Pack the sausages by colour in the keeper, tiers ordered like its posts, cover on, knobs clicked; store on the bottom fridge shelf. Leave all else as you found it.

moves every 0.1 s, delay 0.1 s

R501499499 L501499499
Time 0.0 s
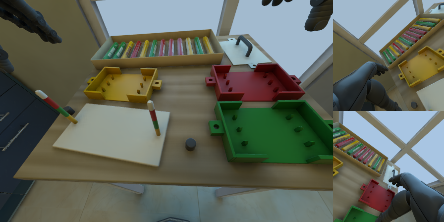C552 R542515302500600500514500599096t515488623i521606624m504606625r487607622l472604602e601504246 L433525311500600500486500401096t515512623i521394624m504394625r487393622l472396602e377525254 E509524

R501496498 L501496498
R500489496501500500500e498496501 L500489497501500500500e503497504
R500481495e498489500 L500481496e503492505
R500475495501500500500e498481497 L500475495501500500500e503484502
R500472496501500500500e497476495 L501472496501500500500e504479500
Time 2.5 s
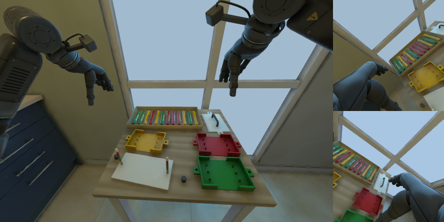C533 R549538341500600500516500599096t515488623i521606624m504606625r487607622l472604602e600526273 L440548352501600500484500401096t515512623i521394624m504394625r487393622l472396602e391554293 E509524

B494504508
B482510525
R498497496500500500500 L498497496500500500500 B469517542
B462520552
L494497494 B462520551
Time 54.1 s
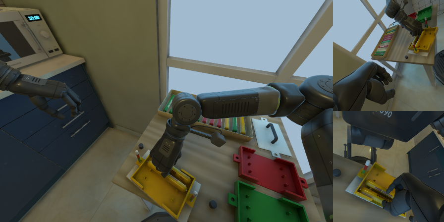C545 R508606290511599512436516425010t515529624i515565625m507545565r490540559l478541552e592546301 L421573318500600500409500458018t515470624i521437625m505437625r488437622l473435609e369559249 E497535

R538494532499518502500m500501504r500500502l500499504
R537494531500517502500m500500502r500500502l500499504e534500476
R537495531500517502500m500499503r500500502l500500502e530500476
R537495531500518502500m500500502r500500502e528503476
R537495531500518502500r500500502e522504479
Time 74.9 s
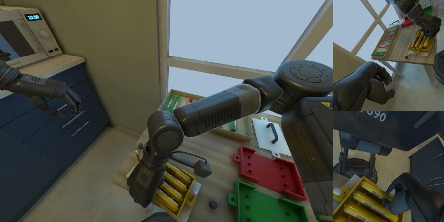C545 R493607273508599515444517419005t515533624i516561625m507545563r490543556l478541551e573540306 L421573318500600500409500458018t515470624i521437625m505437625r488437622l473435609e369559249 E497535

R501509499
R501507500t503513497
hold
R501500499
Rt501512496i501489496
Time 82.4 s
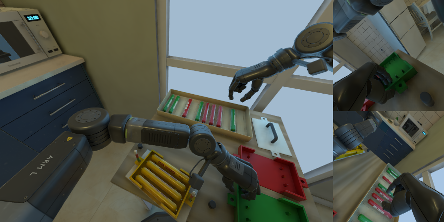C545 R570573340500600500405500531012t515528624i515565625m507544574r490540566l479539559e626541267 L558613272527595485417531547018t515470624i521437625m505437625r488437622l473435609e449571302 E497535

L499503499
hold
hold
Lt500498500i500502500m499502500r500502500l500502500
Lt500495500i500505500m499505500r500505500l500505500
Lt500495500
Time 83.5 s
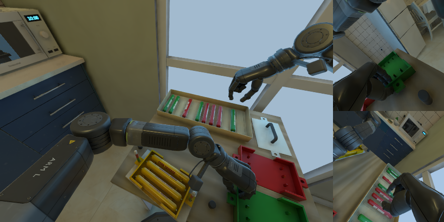C545 R570573340500600500405500531012t515528624i515565625m507544574r490540566l479539559e626541268 L558615273527595485417531547003t515463625i521445626m504446626r488445622l472444609e449575301 E497535

Lt502477490i499511494m501504497r500504500
Lt504466482i499517491m501507495
Lt504469484r501506497
L499494499i496519491m500509495l500502500
L499487499t502468484m500508496
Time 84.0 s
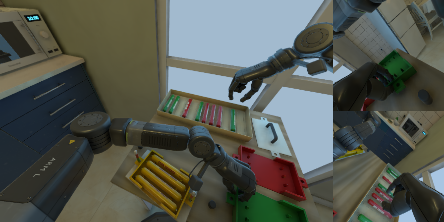C545 R570573340500600500405500531012t515528624i515565625m507544574r490540566l479539559e626541267 L558615273527595485417531547000t517461624i528447625m505447624r488448623l472448609e449574301 E497535

L499479499i492516492m500507497
L499474499i494518492r500505498
L499472499
L499472499t503470485i498521490m501508496
L499477499
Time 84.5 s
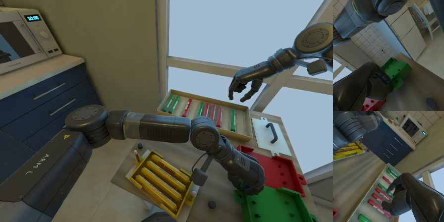C545 R570573340500600500405500531012t515528624i515565625m507544574r490540566l479539559e626541267 L558603273526595485417530547000t515459623i517443626m503447625r487450622l472450609e449569302 E497535

L499483499
L499490499
Le501496500
hold
hold
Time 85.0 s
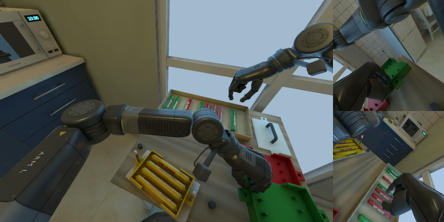C545 R570573340500600500405500531012t515528624i515565625m507544574r490540566l479539559e626541268 L558597273526595485417530547000t516459623i518443626m504447625r487451621l472450609e450565303 E497535

L489494502499502499500t502472486i501523489
L478489507499503498500
L467483511499504497500
L458479514499506497500
L454477515499507497500e464503496
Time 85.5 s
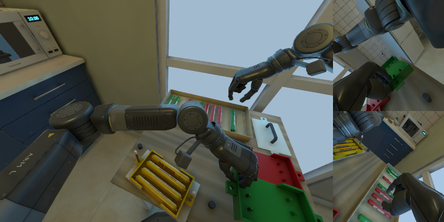C545 R570573340500600500405500531012t515528624i515565625m507544574r490540566l479539559e626541268 L548592277528594483421533551000t516459623i522444626m504447625r487450622l472450609e442566302 E497535

L453477515499507497500e465501495
L454477516499507497500e468503494
L452478516498508497500e469504492
L451484516498508497500t501472486r501505498e470505490
L450492517499508497500e471508488
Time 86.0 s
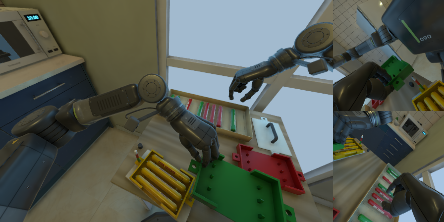C545 R570573339500600500405500531012t515528624i515565625m507544574r490540566l479539559e626541267 L525582284531593478429537560000t516459623i522444626m504447625r487450622l472450609e423568299 E497535

L449499518499508497500e472510487
L448503518498508497500e473510486
L448506518498507497500e476509486
L450507517499507497500e479508487
L456509515499507497500e484507490
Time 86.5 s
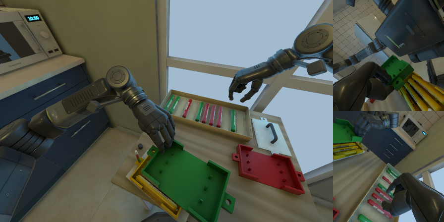C545 R570573340500600500405500531012t515528624i515565625m507544574r490540566l479539559e626541267 L498582294533590472440543568000t516459623i522444626m504447625r487450622l472450609e407573292 E497535

L464512512499506498500t500472486r501506497
L478513507
L489512503499502500500
L496507500
hold
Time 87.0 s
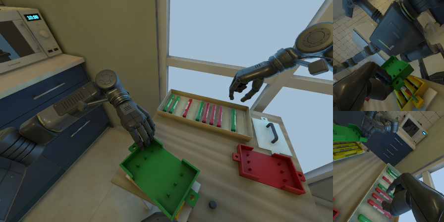C545 R570573339500600500405500531012t515528624i515565625m507544574r490540566l479539559e627541267 L483588300533589469447545572000t516459624i522444626m504447625r487450622l472450609e401576287 E497535

hold
hold
L500499500500499500500
L500499500500498500500
L499499499499497500500
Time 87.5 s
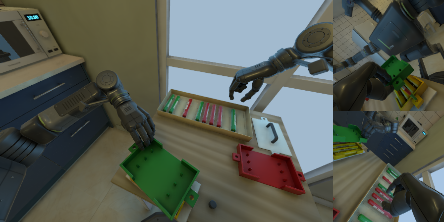C545 R570573339500600500405500531012t515528624i515565625m507544574r490540566l479539559e627541267 L483589300533589469447545572000t516459624i522444626m504447625r487450622l472450609e401576287 E497535

L499499499499497501500
L499499499500497501500
L499499499500497501500
L499499499499497500500
L500499499499497500500
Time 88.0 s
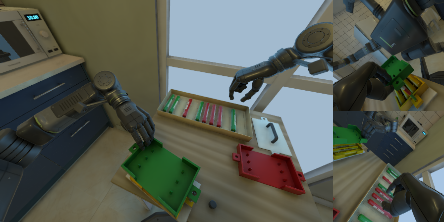C545 R570573339500600500405500531012t515528624i515565625m507544574r490540566l479539559e627541267 L483589300533590470442544569000t516459624i522444626m504447625r487450622l472450609e400576286 E497535

L500499499500497500500
L499499499500498500500i497523489r502507497
hold
hold
L499500499t499473487r500505497
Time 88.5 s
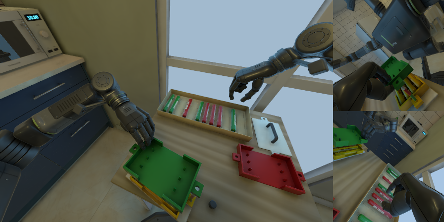C545 R570573339500600500405500531012t515528624i515565625m507544574r490540566l479539559e627541267 L483589300533590471439544566000t516459623i521444626m504448625r488451622l472450609e398576285 E497535

L499503499500501500500
L499506498
L499507498
L499506499
L499505499
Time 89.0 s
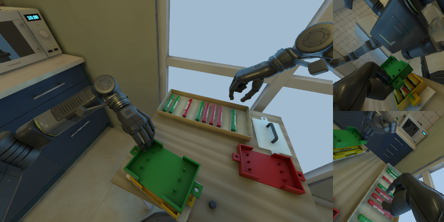C545 R570573339500600500405500531012t515528624i515565625m507544574r490540566l479539559e627541267 L483592300533590471440543567000t516460624i521444626m504448625r487451621l472450609e399578285 E497535

hold
hold
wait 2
L499499499500501500500
L499499499501502500500
L499499499501502501500
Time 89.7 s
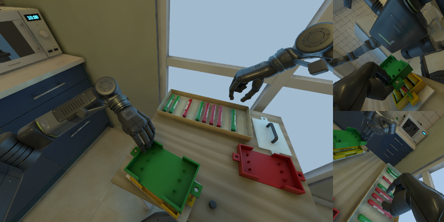C545 R570573339500600500405500531012t515528624i515565625m507544574r490540566l479539559e627541267 L483593300532590471440543567000t516460624i521444626m504448625r487451621l472450609e399578285 E497535

L500498499501502501500
hold
L499499499500501501500e501495502
L499499499501501501500
L499499499501500501500
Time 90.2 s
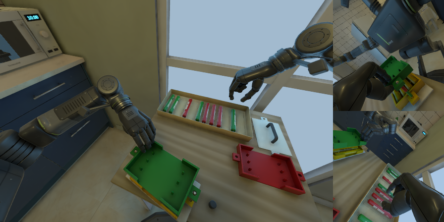C545 R570573339500600500405500531012t515528624i515565625m507544574r490540566l479539559e627541267 L483593300530591471441541570000t516460624i521444626m504448625r487451621l472450609e400577286 E497535

L499499498501500501500
L499499499501500501500
L500498499
Lt498473487i499524488r502506497
hold
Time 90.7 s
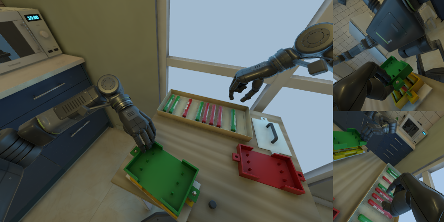C545 R570573340500600500405500531012t515528624i515565625m507544574r490540566l479539559e627541267 L483594300528592473440538571000t516460624i521444626m504448625r487451621l472450609e400576286 E497535

hold
L499502499m501507497r501504498
L499506499499499500500
L499509499498499499500
L498510499
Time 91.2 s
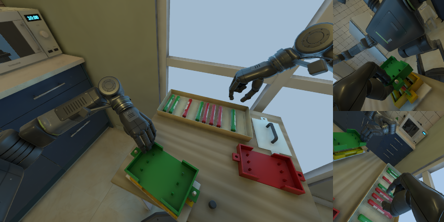C545 R570573340500600500405500531012t515528624i515565625m507544574r490540566l479539559e627541267 L483596300528592472440539570000t515460624i520444626m505448625r488451621l472450609e400577286 E497535

L498513499499500499500
L499515499
L500515499499500500500
L500513499
L499509499500500500500
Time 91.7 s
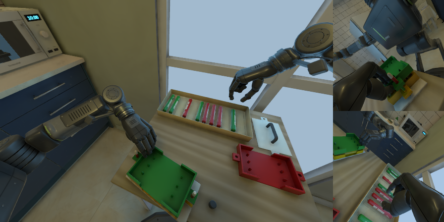C545 R570573340500600500405500531012t515528624i515565625m507544574r490540566l479539559e627541267 L483603300528591471440540569000t515460624i520444626m505448625r488451621l472450609e400581285 E497535

L499505499501500500500
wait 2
L499499499
hold
L499499499500500500500t499480491i500519492m500505497r500503499
Lt499493498i500507498m500502499r500501500
Lt500501500i500499500m500499500r500499500l500499500
Lt500501500i500499500m500499500r500499500l500498500
Lt500502500i500499500m500498500r500498500l500497500
Lt499502500i500499500m500498500r500497500l500497500
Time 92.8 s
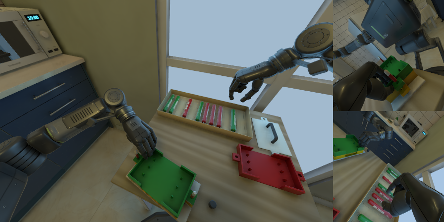C545 R570573340500600500405500531012t515528624i515565625m507544574r490540566l479539559e627541267 L483606300528592472440539569002t516461624i520442626m505446626r488450622l472449609e400582284 E497535

Lt499506500i500495499m500493500r500493500l500495500
Lt499508500i501492499m500492500r500490500l500489500
Lt500506500i501496499
Lt500502500r500494500l500493500
Lr499497500l500496500
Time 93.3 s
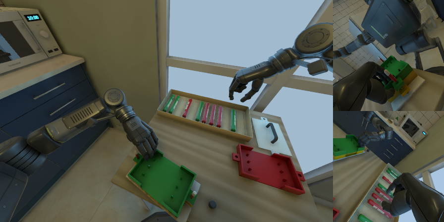C545 R570573340500600500405500531012t515528624i515565625m507544574r490540566l479539559e627541267 L483606300528592472440540569018t515469624i520436625m504438625r488439622l472438609e400583284 E497535

Li500501500
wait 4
L499498499
L499490499
L499480499e499488503
L497471500500498501500
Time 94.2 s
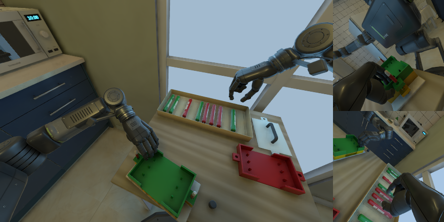C545 R570573340500600500405500531012t515528624i515565625m507544574r490540566l479539559e627541267 L483604300528592471440540569017t515469624i521437625m504437626r487437622l472434609e400582284 E497535

L493467501500496502500
L485469502501492503500
L479474504501488504500
L474477506501485504500
L472480507501483505500e475482482
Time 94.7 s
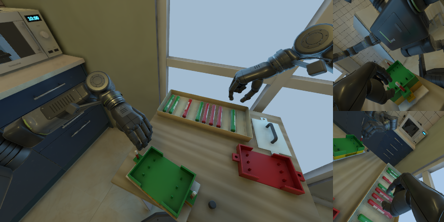C545 R570573340500600500405500531012t515528624i515565625m507544574r490540566l479539559e626541267 L477590302527593476430536562017t515469624i521437625m504437626r487437622l472434609e394574283 E497535

L471480507501482506500
R499499500 L471481507501483506500
R495505505 L471481508501483506500
R491513510 L471482507501483506500
R486522517500501500500 L471483507501483506500
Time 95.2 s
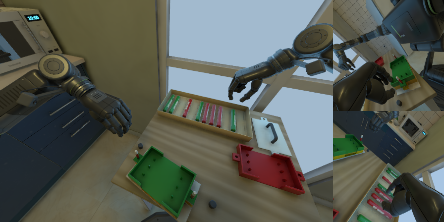C545 R570573340500600500405500531012t515528624i515565625m507544574r490540566l479539559e626541268 L463580306524596485412528539017t515469624i521437625m504437626r487437622l472434609e382565272 E497535

R481527522500502500500 L471485507501483506500
R479531525 L471489508501482506500
R479532526501502500500 L470494508501482506500e487489479
R479532526501502500500 L470497508501483506500
R479532525501502500500e479508524 L470498508501483506500
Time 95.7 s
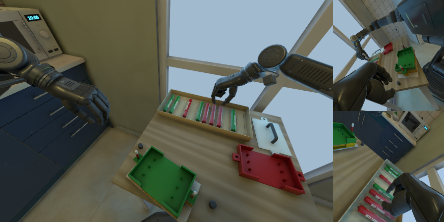C545 R560589353500600500406500534012t515528624i515565625m507544574r490540566l479539559e619545279 L446573312515599494401516505017t515469624i521437625m504437626r487437622l472434609e374559261 E497535

R479532525e476507525 L470499508501483506500
R481529524501502500500e477511522 L470499508501483506500
R485523519 L470499508501483506500
R489516513 L472499508501484506500
R495507506 L478499506501487505500
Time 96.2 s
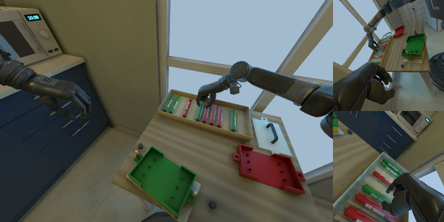C545 R550606366500600500407500537012t515528624i515565625m507544574r490540566l479539559e608550291 L429573317506600498404505473017t515469624i521437625m504437626r487437622l472434609e370556251 E497535

R499501501 L485499504501491504500
L492498501501495503500
hold
hold
hold
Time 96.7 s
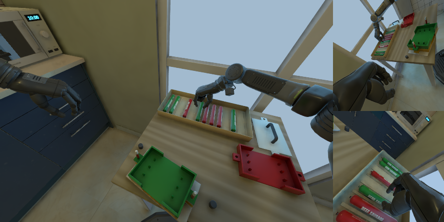C545 R548608368500600500407500537012t515528624i515565625m507544574r490540566l479539559e606552293 L421573319500600500409500459017t515469624i521437625m504437626r487437622l472434609e368555248 E497535

hold
L501499499
R501499499 L503499499
R502499499
hold
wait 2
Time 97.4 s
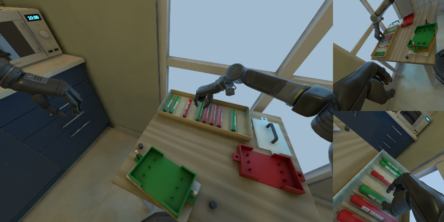C545 R549608368500600500407500537012t515528624i515565625m507544574r490540566l479539559e606552293 L422573319500600500409500459017t515469624i521437625m504437626r487437622l472434609e369555248 E497535

R501503498500501500500
R502507498
R502511498
R502511499
R501510499
R501508499
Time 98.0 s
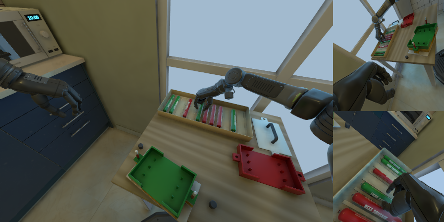C545 R549613368500600500407500538012t515528624i515565625m507544574r490540566l479539559e606554293 L422573319500600500409500459017t515469624i521437625m504437626r487437622l472434609e369555248 E497535

hold
hold
hold
hold
Rt500504500i500496500
hold
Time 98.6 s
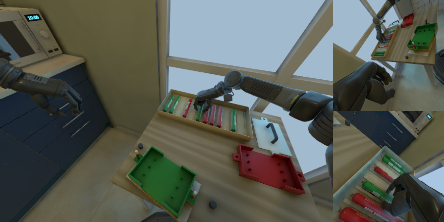C545 R549615368500600500407500538012t515528624i515565625m507544574r490540566l479539559e606555293 L422573319500600500409500459017t515469624i521437625m504437626r487437622l472434609e369555248 E497535

Rt500504500i500496500
Ri500497499
Rt501507498i501492498m500500498r500500498l500500498
Rt501513496i502487496m500500497r500500497l501500497
Rm500500497
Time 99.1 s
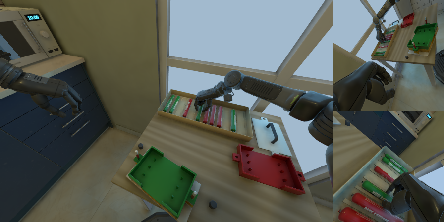C545 R549615368500600500407500538007t515531624i515562625m507544574r490540566l478539559e606555293 L422573319500600500409500459017t515469624i521437625m504437626r487437622l472434609e369555248 E497535

Rt501514496i502486496m500500497r500500497l501501497
Rm500500497r500500497
Rm500500497l500500498
R500495499t501513497i502488496m500500497r500500497l500500498
R500487498t501511497i502490496m500500497l500500498
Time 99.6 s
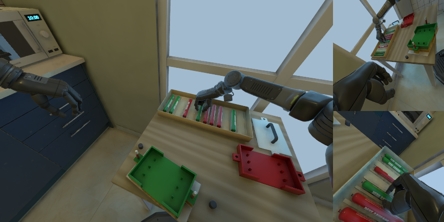C545 R549615368500600500407500538006t515532624i515561625m507544569r490540561l479540555e606555293 L422573319500600500409500459017t515469624i521437625m504437626r487437622l472434609e369555249 E497535

R498477494500498500500t501509497i501491497m500500497r500501497l500501498e501488499
R494470488500494500500t501508498i501493498m500500497l500501498e502484497
R489469480500489500500m500500497
R485472473499485500500t501509497i501491497m500501498r499501499l500501499
R483479468499483500500
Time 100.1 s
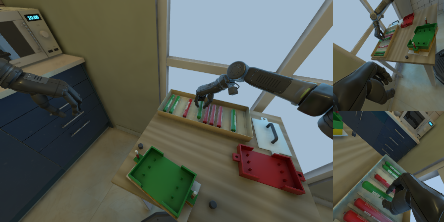C545 R546603363500600500404500529006t515531624i515561625m507544564r491541557l479541552e608549291 L422573319500600500409500459017t515469624i521437625m504437626r487437622l472434609e369555248 E497535

R481486466500482500500t501510497r499501499
R480492464500482500500t501511497i501490497r500501499e501497499
R480497464500482500500t502514496i502487496r500502499e500498500
R480499464500482500500e499497500
R480499464499482500500
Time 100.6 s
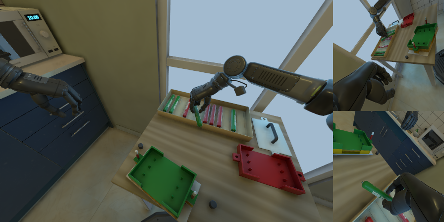C545 R537597347500600500400500500006t515532624i515561625m507545563r490542556l478542551e609547290 L422573319500600500409500459017t515469624i521437625m504437626r487437622l472434609e369555249 E497535

R480498464499482501500
R480499463499482501500
R480499463500482500500t501512497i502488497
R480499464500482500500t501511497i502489497e491499507
R480499464500483500500e489497508
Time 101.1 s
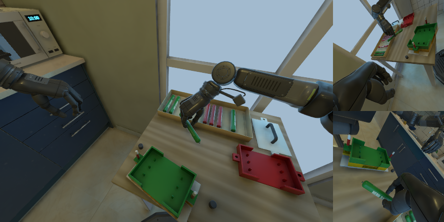C545 R524597325500600500407500462006t515532624i515561625m507545563r490543556l478542551e607548292 L422573319500600500409500459017t515469624i521437625m504437626r487437622l472434609e369555249 E497535

R480499463500482500500t501509498i501491497e487498509
R480498464499482501500t501507498i501492497e486499509
R480498463499482501500t501506499i501494498m500500501r500499501e482499511
R481499464500483500500r500499502l500499501e482500511
R481500465500483500500t501507498m500499502e479500512
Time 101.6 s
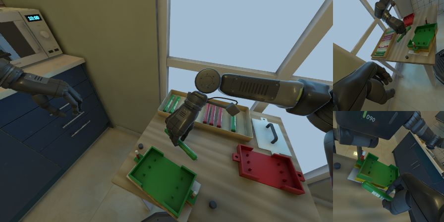C545 R514597308500600500423500436007t515531624i516561625m507545563r490543556l478542551e600546296 L422573319500600500409500459017t515469624i521437625m504437626r487437622l472434609e369555249 E497535

R483499470500485500500e479500511
R487499475500488500500e484499508
R493499484499492501500i500493498e489499505
R498499493t501509498i501491498e495500502
Rm500501499r500500499l501501500
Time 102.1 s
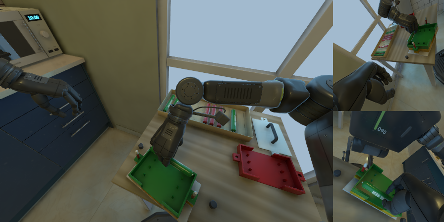C545 R505597292500600500444500417006t515531624i516561625m507544565r490542558l478541552e591545301 L422573319500600500409500459017t515469624i521437625m504437626r487437622l472434609e369555249 E497535

Rm500501498l501501499
Rt500508498i501492497r500501499
Rt500506498i501494498m499500500
Rt500504499i500496499m499499502r500500501l500499502
R501501499500499499500m500499504r500499503l500499503
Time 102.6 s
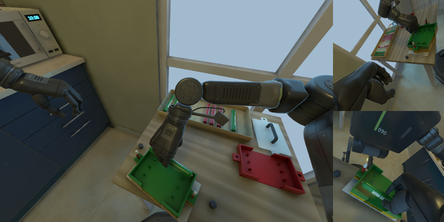C545 R505597291500600499444499417007t515532624i515561626m507545563r490543557l479542551e591546301 L422573319500600500409500459017t515469624i521437625m504437626r487437622l472434609e369555249 E497535

R501504500499499497500t501506498i501494498
R501507500499499497500t501505499i501494498
R501509499499499498500
R502511499t501507498i501493498
R502512499500499500500t500510498i501491498m500500499r500500499l500500499
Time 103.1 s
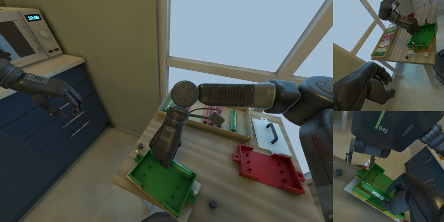C545 R505600291504600498446500416007t515531624i516561625m507544567r490542560l478541554e589547302 L422573319500600500409500459017t515469624i521437625m504437626r487437622l472434609e369555249 E497535

R501511499m500501498r500500498l500500498
R501508499m500500497r500501497l500501498
R501504499t500507498i501493498m500501498
Rt501505498i501495498r499500500l501500500
Rt501504499i501496499m500500502r500499502l501499501
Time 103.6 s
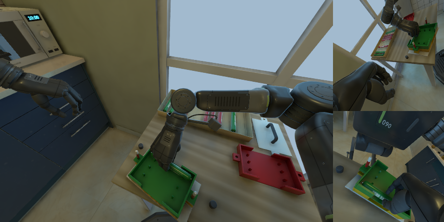C545 R505606291504600498446500416006t515532625i515561626m507544564r490543557l478541552e589550303 L422573319500600500409500459017t515469624i521437625m504437626r487437622l472434609e369555249 E497535

Rt500503499i500497499m500499503r500499503l501499502
Rt500505499i500496499m499499504r500499503l500499503
hold
Rt500503499i500498499m500501500r500500499l501500500
Rt500499500i501500500m501500498l500501498
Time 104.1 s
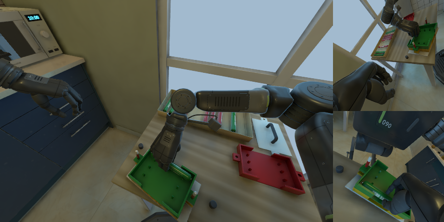C545 R505606291504600498446500416008t515531624i515562626m507544567r490542560l479540554e589550303 L422573319500600500409500459017t515469624i521437625m504437626r487437622l472434609e369555249 E497535

Ri500501500m501500498
Rt500498500i500502500l500500499
Rt500498500i499502500
Rt500497500i499503500
hold
Rt500499500m499500502r500500502l501499502
Rt500501500r500499505l500499504
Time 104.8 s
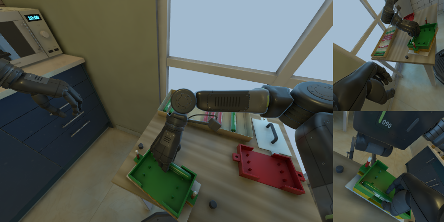C545 R505606291504600498446500416012t515528625i515565626m507544566r490541559l478540553e589550303 L422573319500600500409500459017t515469624i521437625m504437626r487437622l472434609e369555249 E497535

hold
R501495500m500500502r500499504l500500503
R501488502500501500500m500500502
R502484508500504500500m500500502r500500502l501500502
R503484516500508500500m500500502e504489497
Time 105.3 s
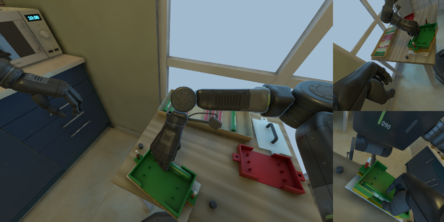C545 R505604292504600498446500416012t515528625i515566626m506544569r490540564l478539558e589549303 L422573319500600500409500459017t515469624i521437625m504437626r487437622l472434609e369555249 E497535

R504487526501512500500m500500502
R505493535501515500500m500500502
R506498539500517500500i500499500m500500502
R506500540501518500500m500500502e504499498
R506499540501519500500m500500502e504498498
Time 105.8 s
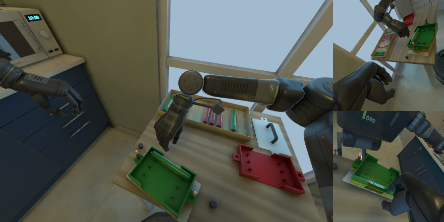C545 R507599305503600497430501428012t515528625i515566626m507543571r490540566l479539559e592547301 L422573319500600500409500459017t515469624i521437625m504437626r487437622l472434609e369555249 E497535

R506499540501518501500m500500502e502499499
R506500541502518501500
R505501539502518500500
R505504539501518500500
R505505540501518500500e494502503
